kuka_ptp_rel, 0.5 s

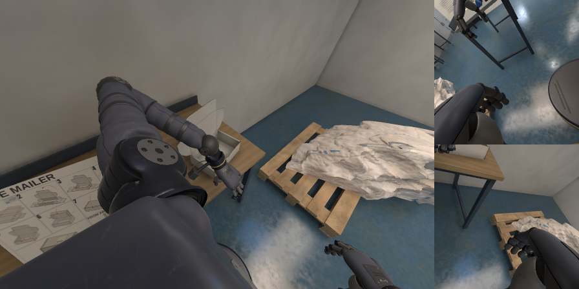R joints 41 58 -67 136 43 -63 30, 371 -129 932, -4 -4 -100, 71 71 -6, 71, tips 15 4 125, 21 90 125, 4 90 125, -13 90 121, -27 92 108. L joints 49 90 -89 138 72 -34 -24, 270 250 907, -3 8 -100, -34 94 9, 73, tips 15 -3 125, 21 -90 125, 4 -91 125, -13 -91 122, -27 -93 108. Torso joints 764. Base. Head 54 49. Camera 96 64 1473, 39 54 -75, 81 -58 0

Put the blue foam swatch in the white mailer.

R: PTP_REL {A1 0.01, A2 -0.02, A3 0.00, A4 -0.05, A5 0.03, A6 0.01, A7 -0.03}
L: GRIP(72.8)
SET_base({forward -164.2, left 0.0, turn_left 0.00})
